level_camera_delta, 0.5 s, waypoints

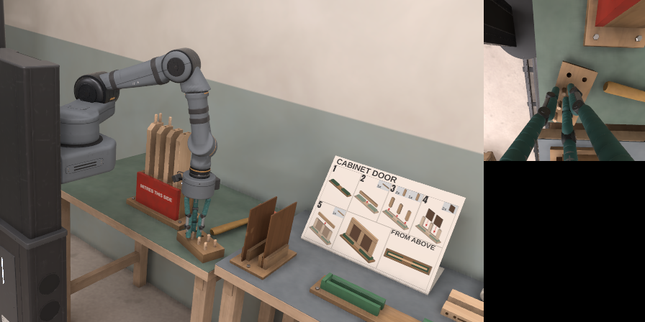R -63 730 1288, 0 100 0, -14 0 99, 22. Base. Camera 1503, 4 34 94, 99 -12 0

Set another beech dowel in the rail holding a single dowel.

R500500500500500500488 B500500500
